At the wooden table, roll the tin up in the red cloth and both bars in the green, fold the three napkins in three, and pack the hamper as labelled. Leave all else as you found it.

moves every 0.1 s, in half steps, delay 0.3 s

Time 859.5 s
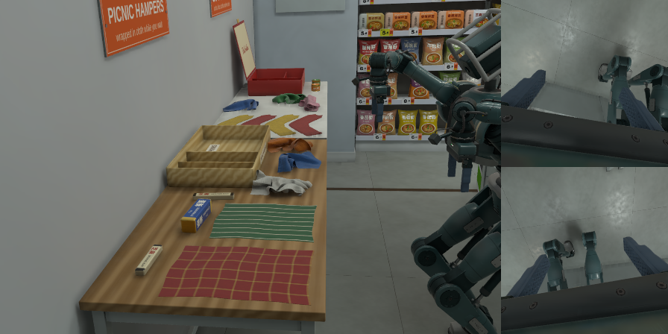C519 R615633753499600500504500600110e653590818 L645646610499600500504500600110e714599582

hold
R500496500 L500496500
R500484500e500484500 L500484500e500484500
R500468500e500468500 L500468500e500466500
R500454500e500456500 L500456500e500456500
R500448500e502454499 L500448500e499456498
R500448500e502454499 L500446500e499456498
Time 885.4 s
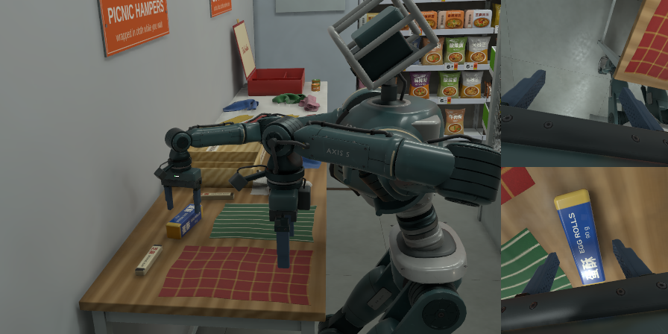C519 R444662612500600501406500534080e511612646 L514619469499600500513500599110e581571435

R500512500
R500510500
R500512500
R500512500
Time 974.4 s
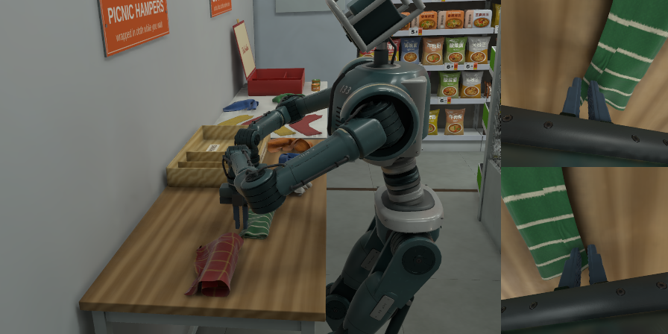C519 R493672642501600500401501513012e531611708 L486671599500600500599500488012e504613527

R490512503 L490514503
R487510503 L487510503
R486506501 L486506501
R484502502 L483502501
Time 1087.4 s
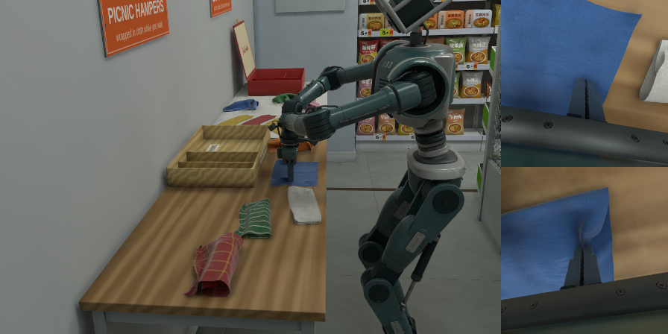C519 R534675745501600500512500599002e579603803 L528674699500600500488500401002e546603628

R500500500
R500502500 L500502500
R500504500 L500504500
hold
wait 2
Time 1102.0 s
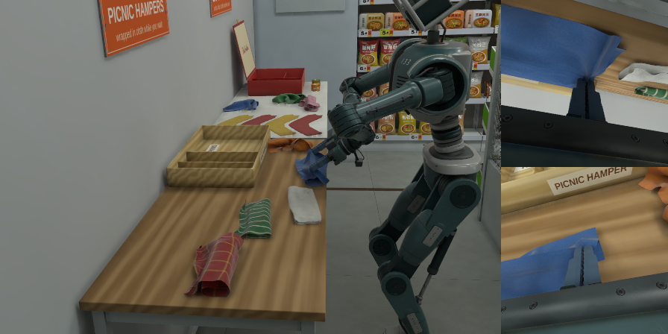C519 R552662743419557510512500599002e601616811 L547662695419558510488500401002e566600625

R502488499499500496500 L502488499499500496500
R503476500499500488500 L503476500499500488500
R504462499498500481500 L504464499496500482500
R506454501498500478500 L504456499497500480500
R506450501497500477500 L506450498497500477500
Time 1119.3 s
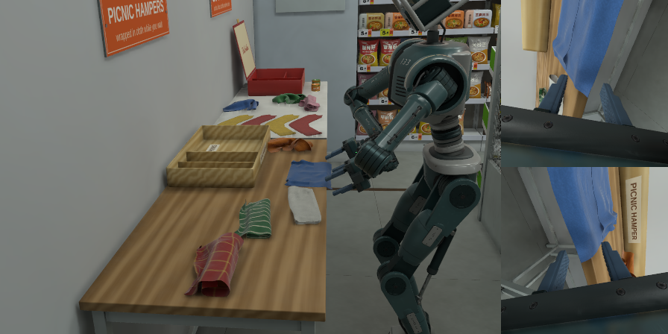C519 R568676745411544511456410506050e606625809 L561677685411545511544590494050e584626614

R499500498500500500460 L500500500500500500460
R499500498500500500460 L500498500501500502460
R500498500500500500460 L499496498501500502460
R500494500500500500461 L499496498500500500460
R497494500 L497494500
R497494500 L498494501
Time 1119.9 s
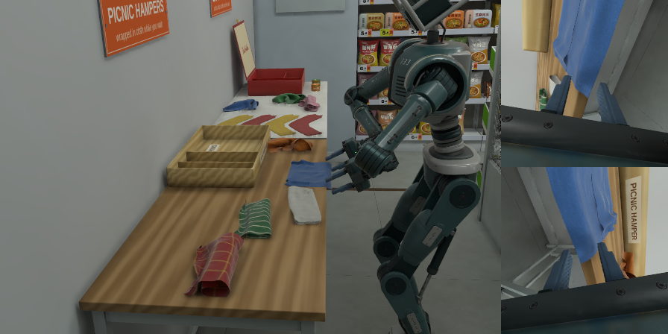C519 R568676745411544511456410505030e606625808 L561676685411544511544590495031e584626614

R498494501 L498494501
R498492501 L498494501
R500498500 L497496500
R498498501 L497496500
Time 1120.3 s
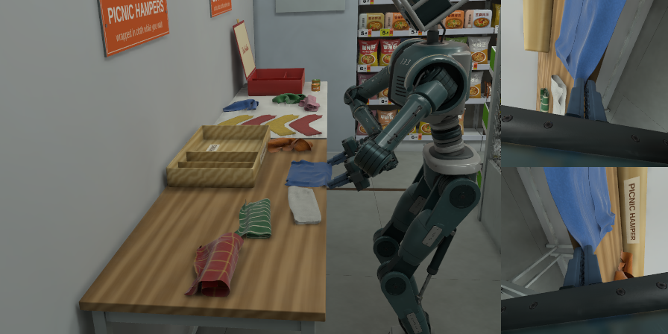C519 R568675745411544511457410506001e606624809 L560675685411544511544590495001e583626614

hold
hold
hold
R497492500501500494500 L498490501498500494500
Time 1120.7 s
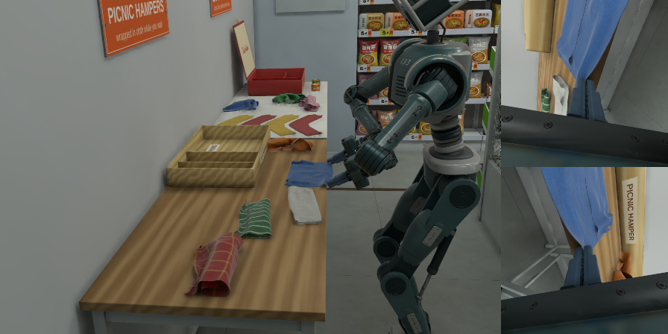C519 R567674745411544511456410506001e606624809 L560674685411544511544590495001e583625613

R494482499500500487500 L498480501497500487500
R493474501497500480500 L497470500497500480500
R493472501495500474500 L494468499497500474500
R490474500495500471500 L491468502496500470500
R488478501496500470500 L488472501496500470500
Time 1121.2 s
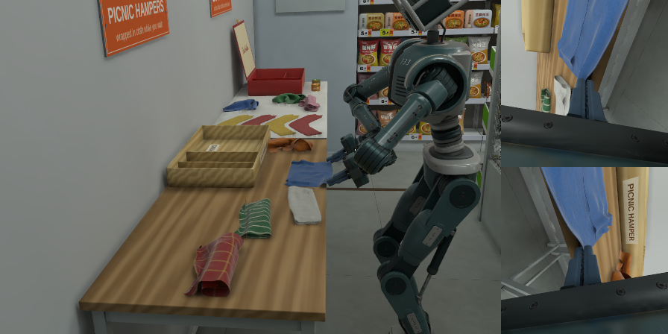C519 R567672745414549511451413506001e605621811 L560671686414550511549587493001e582622612

R488482501498500471500 L486478501495500471500e481458492
R488482501498500471500 L484482502495500471500
R487484500496500470500 L481484502495500468500
R486488501496500470500 L483486501495500468500
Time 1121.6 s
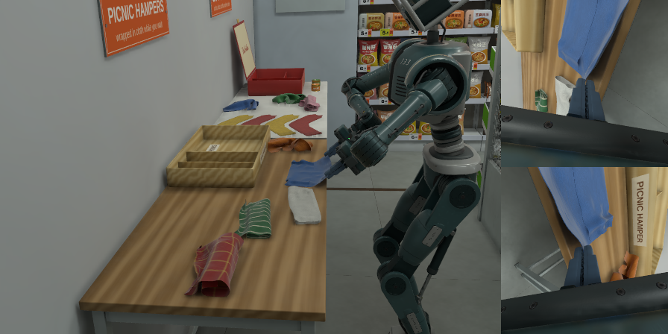C519 R564667745426566509434425508001e603614815 L558665686426567509566574492001e579614609

R484488502495500471500 L481486502496500470500
R484490502495500471500 L481488502496500470500
R483490501496500470500 L478490502496500470500
R481492502498500471500 L478492502496500470500
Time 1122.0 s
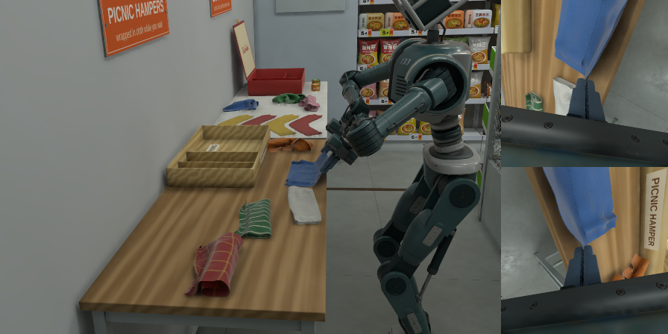C519 R562664745442581508420441510001e601607816 L554661686443582507581558490001e576607609

R481494502496500470500 L478492502494500469500
R481496502495500471500e485476494 L477494503494500469500
R481496502495500471500 L477496503496500470500
R481496502498500471500 L477498503496500470500
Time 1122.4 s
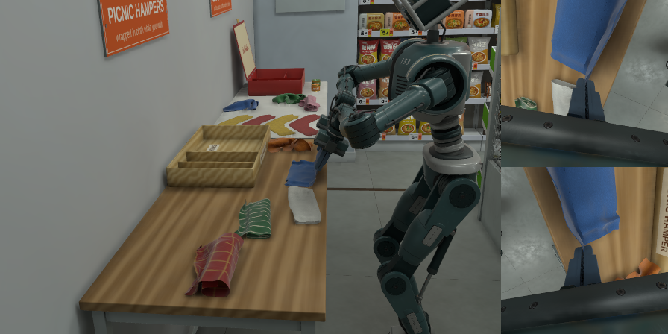C519 R557662746463593505408462512001e599603816 L549659687464593504593536488001e573602610

R481498502498500471500 L477500503496500470500
R480502503496500470500 L474504503496500470500
R477502503495500471500 L471504502495500471500
R477504503496500472500 L472506504495500471500
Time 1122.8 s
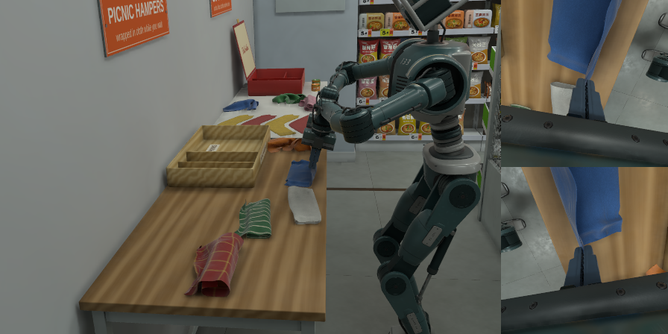C519 R554661746480598503403480512001e595599813 L545658687483599502598517488001e570600614

R477506503496500472500 L472510504495500471500
R477510503498500471500 L470516504495500471500
R474514503498500471500 L468522505496500472500
R472520504496500472500 L470526504496500472500
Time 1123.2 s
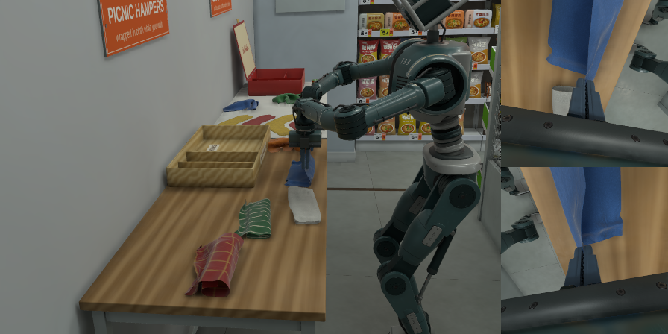C519 R549662747501600500401501513001e591599808 L539659688505600499599495487001e567601622

R472524504496500472500 L471530502496500475500
R475530504497500474500 L474532503497498480500
R481530502497500480500 L480534501498498484500
R486528501499500486500 L484532500499500488500
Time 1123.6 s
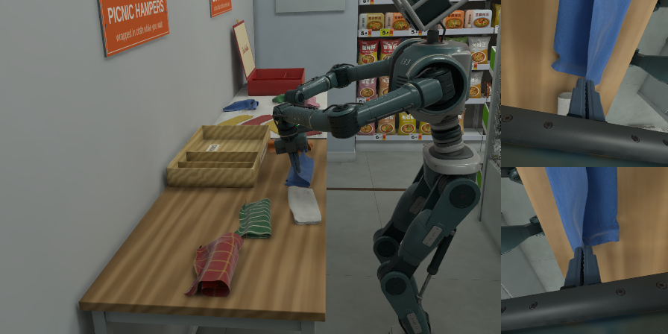C519 R544665748522597497403523512001e586602799 L533664689526597496596474488001e564603634

R488522501499500493500 L490524500
R494518502499500496500 L494518502500500497500
R497510502
L500502500499500498500
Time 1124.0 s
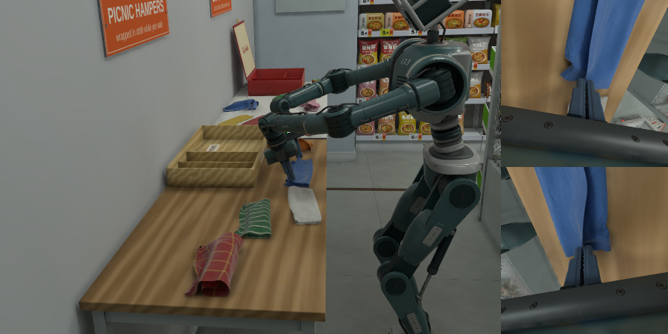C519 R540670748536593495407536512001e583605791 L529671689537593495592463488001e564606643

L499500498
hold
hold
R500498500501500502520 L498498501501500502520
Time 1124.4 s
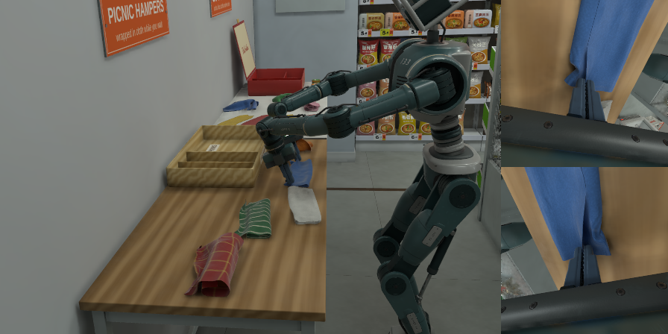C519 R540672748537593495408537511001e583606790 L529672689537593495592462488001e564606645

R497496500 L498496501501500504500
R497496500501500504500 L497494500501500504500
R497496500501500504500 L497494500501500504500
hold
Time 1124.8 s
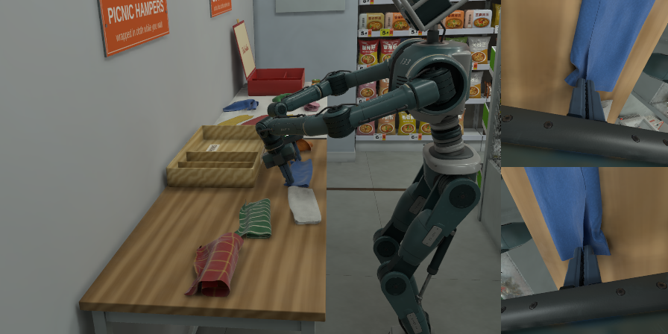C519 R540672748536593495408536512011e583605790 L528672690537593495592463488009e564606644

hold
hold
hold
R491500502501500507500 L490502500501500507500e496490495
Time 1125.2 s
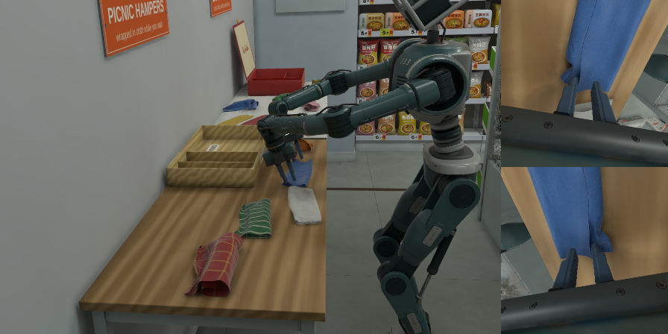C519 R539671748534594496407534512021e583605791 L528671690534594496593465488021e564606643

R477498503502500516500 L480502503502500516500
R465496504503500523500 L468498505503500523500
R458494505502500529500e501484514 L462496504504500528500
R465484504503500526500 L468484505503500526500
R477470503503500523500 L480470503503500523500
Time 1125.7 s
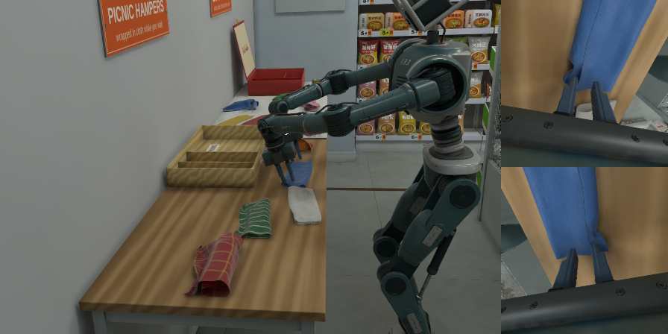C519 R536671749527596497405527512021e583604792 L525672690527596496595473488021e563604641

R487464503502500519500 L488462501504500518500
R491460502501500514500 L494460499503500513500
R494464499500500510500 L496462501501500512500
R496468498502500509500 L497468500500500510500
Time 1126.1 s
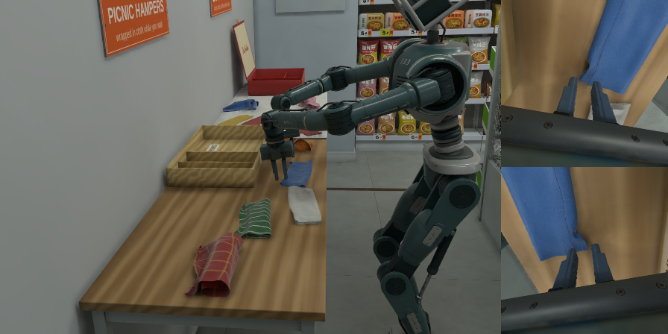C519 R530667750509600499401509512021e584600797 L519667691510600498599490487021e563601636

R497474500501500507500 L497476500501500507500
R498482501501500504500 L497482500
L500492500501500502500
hold
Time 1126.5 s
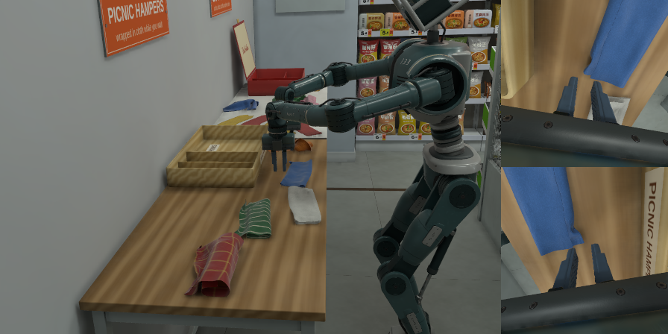C519 R528660750501600500401501512021e585597799 L518660691501600499599499487021e563598632

R500500500 L500500500500500500500
hold
R500500500500502500538 L501500502500500500514
R503496498500508500500 L500498500
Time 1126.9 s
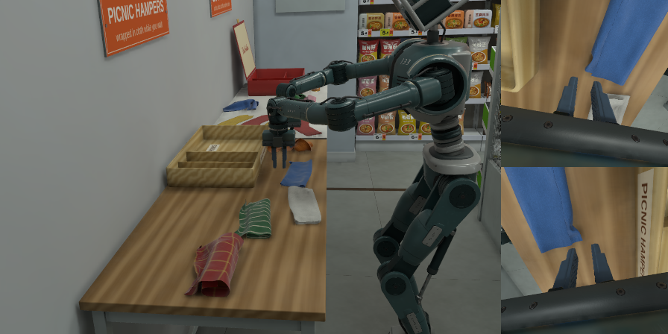C519 R528658750500600500401500512021e585596800 L518658691500600500599500487021e563597631

R506492495500516500500 L500494500
R511488494500526500500 L500488503
R514484492500532500500 L499486506
R515482490500536500500e503492508 L499486506
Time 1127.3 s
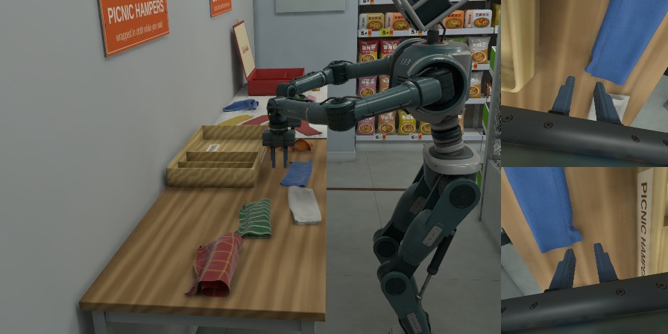C519 R529658749500600500401500516037e585596800 L518658691500600500599500487035e563597631

R515482490500536500500e502490506 L498486504
R515484490500536500500e502492506 L500484503
R515484490499536498500e501494504 L500484503
R515484490499536498500 L500486503
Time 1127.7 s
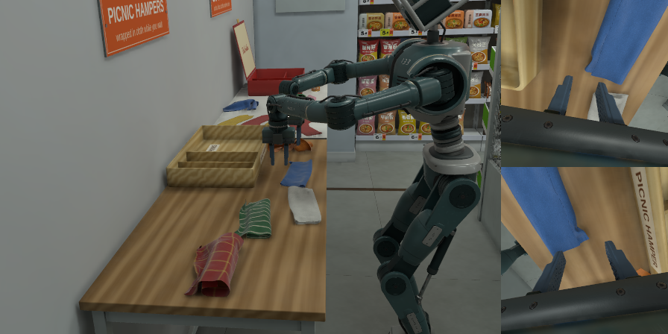C519 R531654748500600500408500539059e585595801 L518655692500600500599500487035e563596632

R514484492500536500500 L498486504
R514484492502536499500 L498486504
R514482492502536499500 L500486503
R515482490500534500500 L500486503
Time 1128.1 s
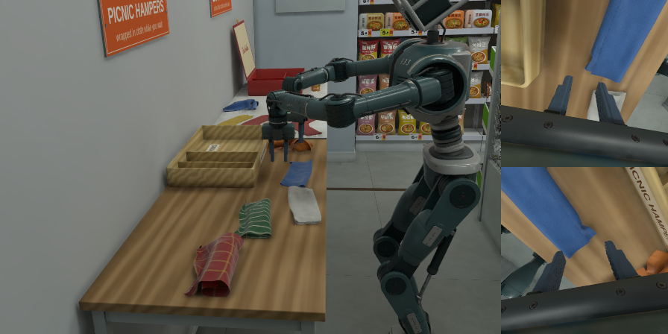C519 R535651746500600500421500561059e586594802 L518652692500600500599500487035e562594633

R515484490500534500500 L500486503
R514484492499536498500 L498486504
R514484492499536498500 L498486504
R515484490500536500500 L501486504
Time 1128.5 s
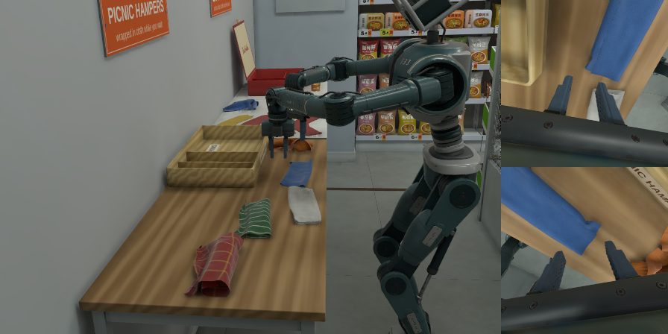C519 R538647744499600500439499579059e586593803 L518649693500600500599500487035e562593633

R515484490500536500500 L501484504
R515482490500536500500 L498484504
R514484492500536500500e500486503 L498486504
R514486492499532498500e498486501 L500488503
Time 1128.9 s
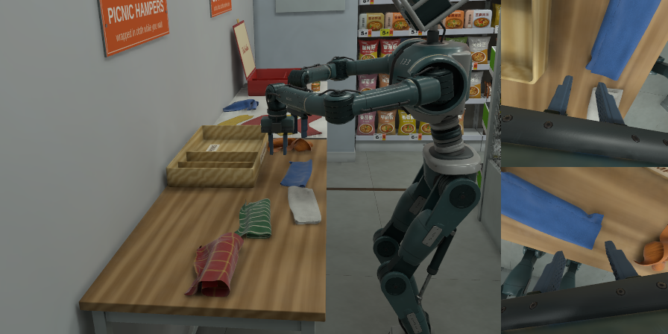C519 R541644742500600500462500593059e586593803 L518646694500600500599500487035e562592634

R512488493499528498500e498496497 L500490503
R508490494500520500500 L500492503
R505494496500514500500 L500494503
R503496498
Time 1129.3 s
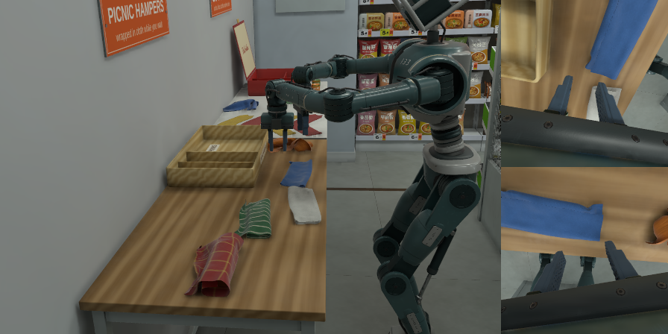C519 R544641740500600500486500599059e586591803 L518643695500600500599500487035e562591634

hold
R500500500
hold
hold
